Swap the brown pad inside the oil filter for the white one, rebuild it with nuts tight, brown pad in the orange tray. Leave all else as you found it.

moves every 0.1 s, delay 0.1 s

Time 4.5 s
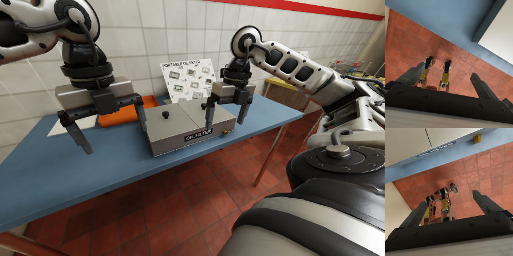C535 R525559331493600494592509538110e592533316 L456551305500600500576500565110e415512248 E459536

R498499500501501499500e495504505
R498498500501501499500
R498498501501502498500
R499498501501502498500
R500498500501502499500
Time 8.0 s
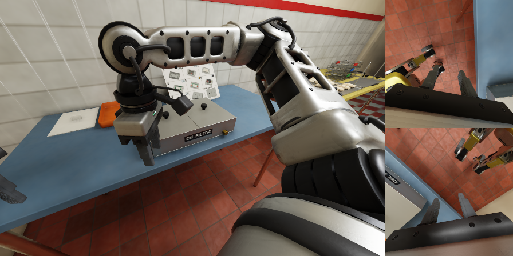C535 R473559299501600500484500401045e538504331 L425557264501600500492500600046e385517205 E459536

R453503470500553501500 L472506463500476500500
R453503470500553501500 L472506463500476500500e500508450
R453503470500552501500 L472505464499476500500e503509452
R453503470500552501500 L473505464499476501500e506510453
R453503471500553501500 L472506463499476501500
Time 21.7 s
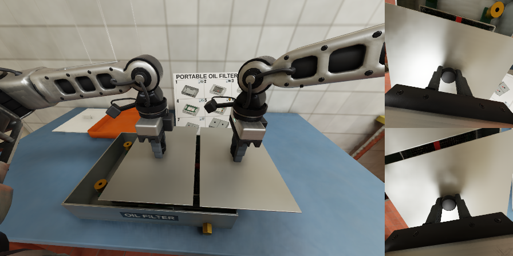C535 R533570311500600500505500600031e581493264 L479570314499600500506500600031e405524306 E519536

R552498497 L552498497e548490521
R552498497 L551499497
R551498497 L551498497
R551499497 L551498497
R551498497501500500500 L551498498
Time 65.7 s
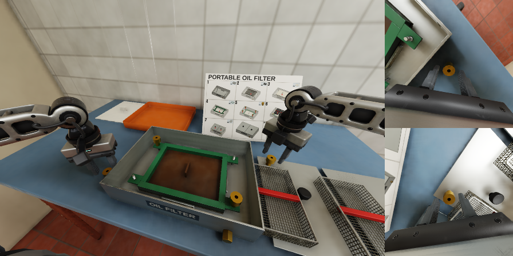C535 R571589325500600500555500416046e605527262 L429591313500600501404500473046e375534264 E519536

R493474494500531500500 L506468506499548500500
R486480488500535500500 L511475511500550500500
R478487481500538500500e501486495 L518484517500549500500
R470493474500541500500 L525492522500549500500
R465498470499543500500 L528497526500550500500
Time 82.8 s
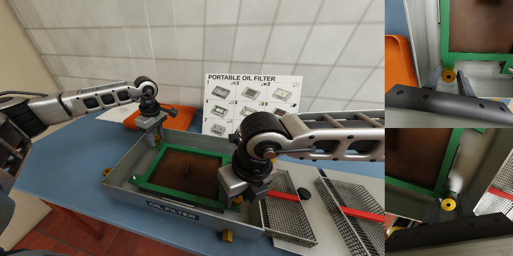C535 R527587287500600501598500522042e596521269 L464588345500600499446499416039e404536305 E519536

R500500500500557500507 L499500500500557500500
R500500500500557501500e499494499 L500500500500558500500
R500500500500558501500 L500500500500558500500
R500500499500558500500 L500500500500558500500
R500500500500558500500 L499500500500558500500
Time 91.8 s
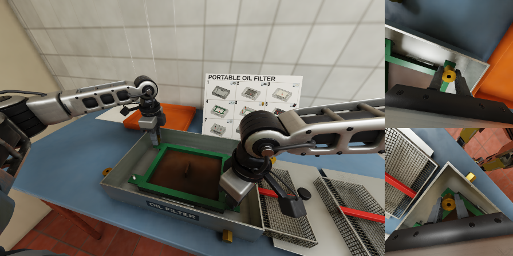C535 R527587287500600499430500429027e594514268 L464587345500600501501499600027e403536305 E519536

R501499500500442500500 L498500500500441500500
R501499500500442500500 L499500500500441500500
R501499500500442500500e503505500 L499500499500442500500
R501499500500442500500 L499500499500442500500
R501499501500443500500 L499500499500442500500
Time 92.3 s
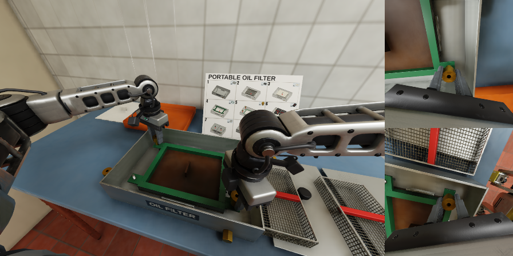C535 R527587287500600500521500402027e595517268 L464587345500600500417499555027e404535305 E519536

R501499501500443500500 L499500499500442500500
R501499501500442500500e501503500 L499500499500442500500
R500499500500442500500 L499499499500442500500
R500499500500442500500 L500499500499443500500
R500498500500442500500 L500498500499443500500e499497500
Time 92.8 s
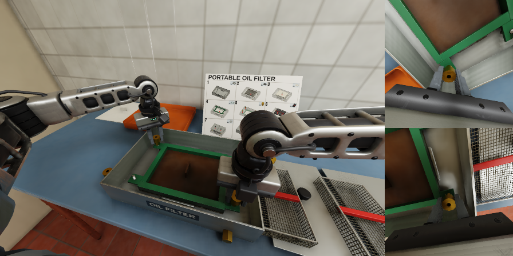C535 R527587287500600500599500485027e596521268 L464587345500600500419500441027e403536305 E519536

R500498500500443500500 L500498500500442500500
R500498500500443500500e500500500 L500497500500442500500
R500499500500446500500 L500498500500446500500
R500499500500466500500 L500499500500467500500
L500500499500489500500
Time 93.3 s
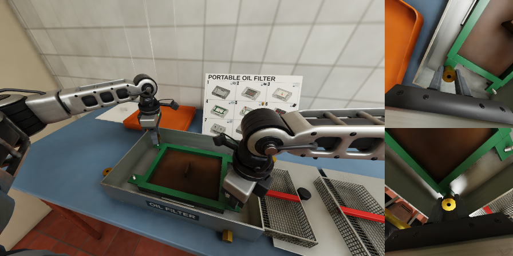C535 R527586287500600500560500580027e596522268 L464586345500600500513500401027e403535305 E519536

hold
R500500500500500500500
L500499500500500500500
R500498500 L500498500
R500492500 L500492500
R500483500 L500483500
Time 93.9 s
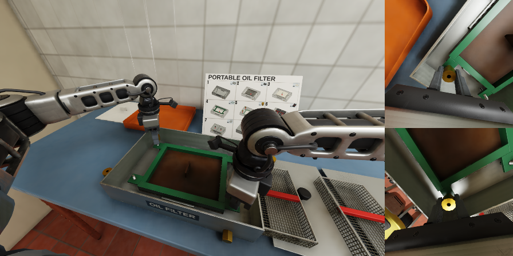C535 R527586287500600500552500585027e597523268 L464586345500600500523499403027e403535305 E519536

R500473500 L500472500
R499467500 L500467500
R499477499 L500478500
L500492500
hold
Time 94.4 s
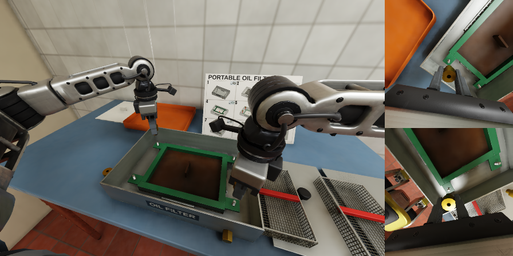C535 R527573287500600500552500585027e597517267 L463573345500600500523500403027e404532306 E519536

hold
R523500512500521500500 L492500503500507500500
R545500524500541500500e528499476 L483500506500514500500
R554500529500548500500 L480500507500516500500
R553500528500549499500 L479500506500516500500
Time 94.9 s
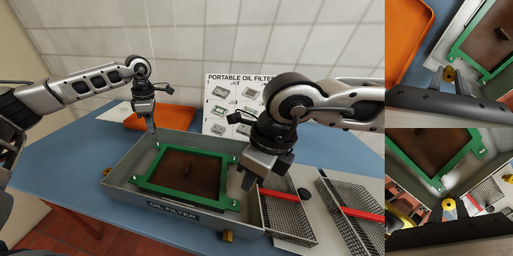C535 R537573292499600500575501566027e602517262 L460573346501600499513499401027e402532304 E519536

R552499528501549499500 L478501506500515500500
R552499528501549499500 L479500507501515501500
R552500527500549500500e510500487 L480500507501516501500
R552500527500548500500e506498491 L480500506500516500500
R552499528501548499500 L480500506500516500500
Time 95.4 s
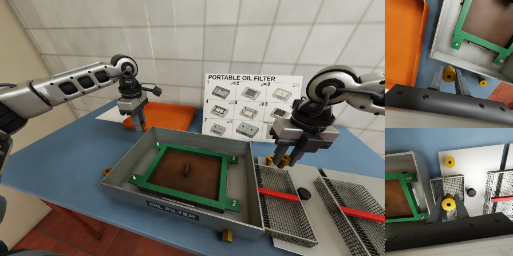C535 R566574308500600500597500477027e612518252 L448573350500600500482500402027e397532300 E519536

R550502527500548499500 L480502506500517500500
R539513520500547500500 L485514505500523500500
R525526513500545500500 L490529504500530500500
R512539507501543499500 L495544502500537500500
R503545503501540499500 L499551500501539500500
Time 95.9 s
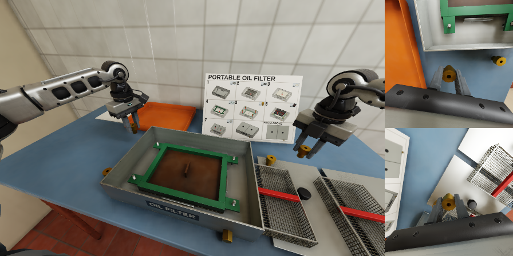C535 R589579320500600499542500409027e612521252 L439580353500600500444500417027e394534297 E519536

R499536500500524500500e499511503 L500541500501525500500e500507498
R499522499500508500500 L500524500500509500500
R499510500 L500509500
hold
hold
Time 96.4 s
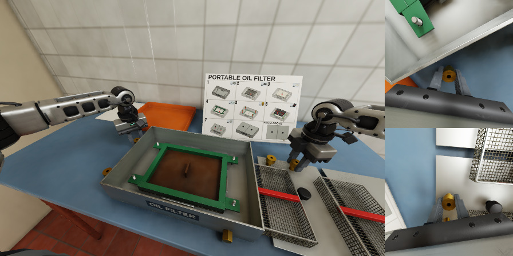C535 R590595320501600500505500400027e612527253 L439598353500600500417500444027e394538297 E519536

R500501500500500500519 L500501499500500500519
hold
hold
hold
R500491500 L500492500
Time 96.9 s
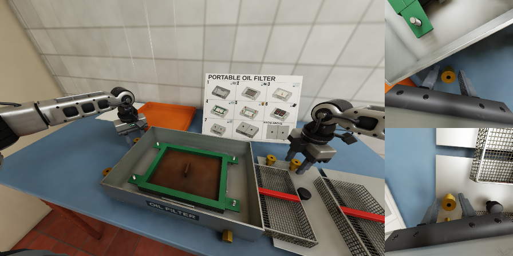C535 R590595320501600500505500400046e612527253 L439598353500600500417500444046e394538297 E519536

R500477500 L500477501
R498465500500494500500 L501463500500506500500
R494460499500484500500 L502453498500518500500
R483465496500477500500 L508458494500524500500
R466477492500474500500 L515472488500522500500
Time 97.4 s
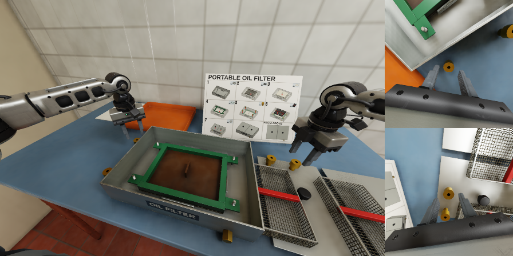C535 R589582320501600500516500401046e612522252 L440583353500600500411500455046e394535297 E519536

R452489489499473500500 L521487483499519500500
R444496488499473500500e488494513 L524496481499517500500
R441499487500472500500e484492516 L526500480500516500500
R440500486500472500500 L527500479500516500500
R439501486500472501500 L527500479500516500500
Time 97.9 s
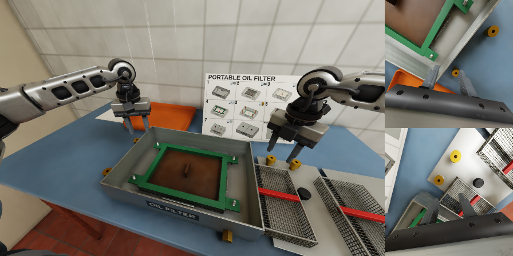C535 R563575314501600500563500422046e607517257 L451575344500600500401500490046e395533299 E519536

R439501487499472501500 L526500479500516500500e507496506
R440500487499472500500 L526500479500516500500
R441500486500472500500 L526500479499516500500
R455500489500479501500 L520501484499512500500
R479500495500491501500 L509500493
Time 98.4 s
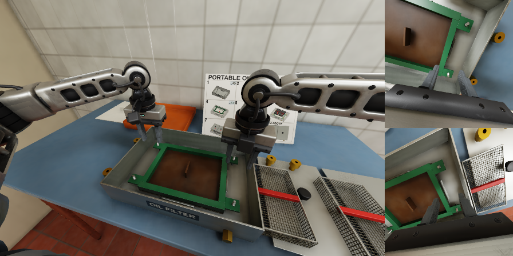C535 R529576307501600500594499466046e591516271 L466576332500600500402500521046e401532303 E519536

L502500499500501499500
hold
R501500501500500500500
hold
R500500500
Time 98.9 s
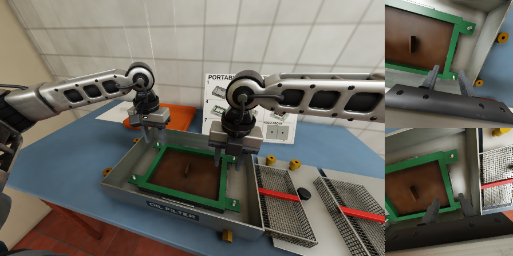C535 R524576305500600500597500475046e588516272 L468576330500600500403500525046e401532304 E519536

R500509500 L500509500
R500525500500500501500 L500524500
R500534501 L500533500500500501500
R501532501 L500531500
R500528500e498511503 L500527499
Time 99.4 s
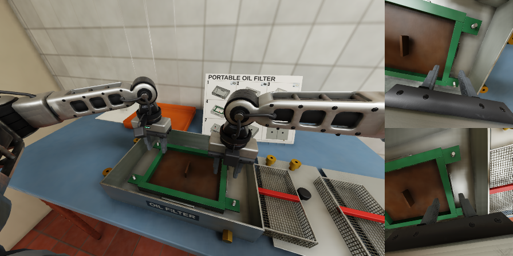C535 R524586306500600500597500474046e588521273 L468586330499600500403499525046e401535303 E519536

R500525499 L500525499
R500518500 L500519500
R500508500
L500501500
hold
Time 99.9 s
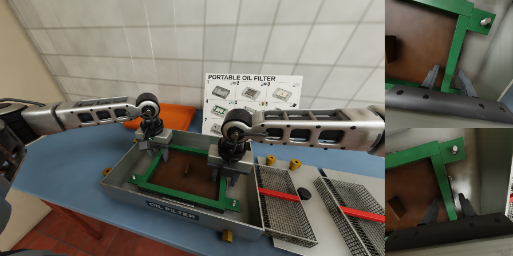C535 R524596306500600500597500474046e588526274 L468595330499600500403499525046e401539303 E519536

R500500500500500500460 L500500500500500500460
R500500500500500500460 L500500500500500500460
R500500500500500500460 L500500500500500500471
R500500500500500500482
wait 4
R500493500 L500493500
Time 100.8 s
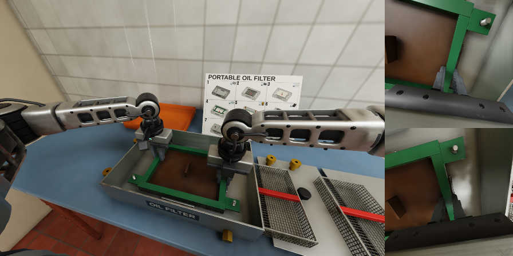C535 R524596306500600500597501474018e588526275 L468595330499600500403499525018e401539303 E519536

R500485500 L500485500
R500476500 L500476500
R501470500 L500470500
R500469500 L500468500e500487502
R500469500 L500469500e502487501
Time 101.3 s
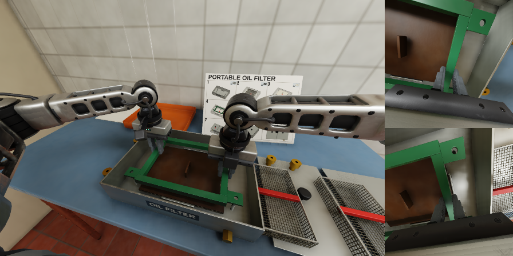C535 R524585306500600500597501475018e588521273 L468585330499600500403499525018e401537303 E519536

R501470500 L500470500e502489501
R500472500 L500473500e501492501
R500483499 L500483500e502494501
hold
hold
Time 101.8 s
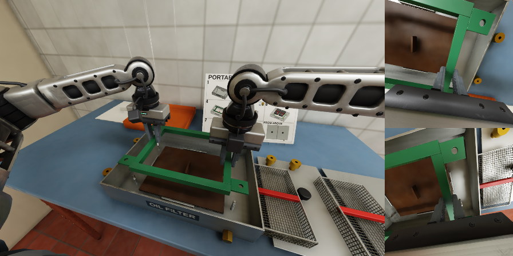C535 R524573306499600500597501474018e588514272 L468572330499600500403499526018e402531304 E519536

hold
R521498493 L520499493
R542498486 L541499486
R551499483e540500470 L551498483
R549499483e538501467 L548499483
